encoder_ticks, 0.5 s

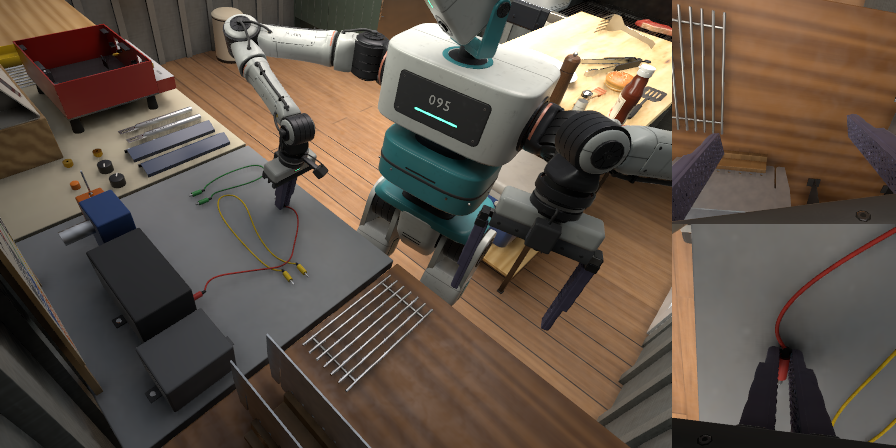R joints 93 62 -114 134 74 -86 171, 305 -287 14, -2 -20 -98, 99 -11 0, 11. L joints 141 59 -118 114 -72 90 -120, 425 291 268, 21 4 -98, -17 98 0, 128. Torso joints 379. Base. Camera 895 289 775, -58 -39 -71, -63 77 9
3106,2751,755,3577,2889,1071,3990,11,3648,2723,704,3348,1231,3069,679,128,379,0,0,2048

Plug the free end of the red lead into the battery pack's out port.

3165,2742,782,3579,2959,1038,3951,0,3647,2723,703,3349,1230,3067,679,128,380,0,0,2048
